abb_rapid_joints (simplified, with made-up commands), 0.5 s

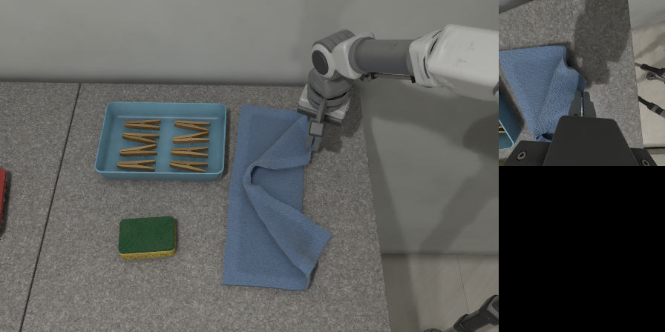R joints 59 60 -32 79 38 49 54, 140 -582 35, 1 -5 -100, -41 91 -5, 3. Torso joints 368. Camera 669 -232 884, -39 -39 -83, -71 70 1
MoveAbsJ [58.9,59.9,-32.2,79.3,37.6,48.6,53.7], v10, fine, tool0;
g_MoveTo 2.6;
Set_torso [368.2];

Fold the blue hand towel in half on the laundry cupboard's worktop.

MoveAbsJ [59.7,66.1,-39.1,60.3,38.2,55.6,75.2], v200, fine, tool0;
g_MoveTo 0.0;
